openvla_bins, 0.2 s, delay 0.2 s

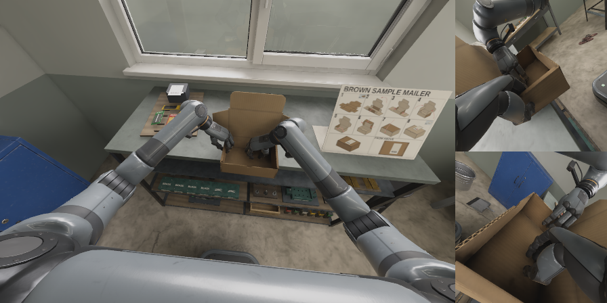R 132 22 706, 2 54 84, -99 -12 10, 18, tips 16 30 123, 25 62 123, 6 67 124, -14 67 121. L -29 -14 701, 3 61 80, -99 -10 11, 3, tips 20 -55 116, 26 -74 126, 6 -74 125, -15 -74 123. Base. Head 5 52. Camera 1445, 0 -62 -78

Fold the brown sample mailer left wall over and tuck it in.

128 110 101 128 128 128 63 128 127 128 128 130 128 128 129 128 128 129 128 128 128 128 128 128 128 0 125 145 139 128 131 127 128 127 128 128 125 128 128 128 128 128 128
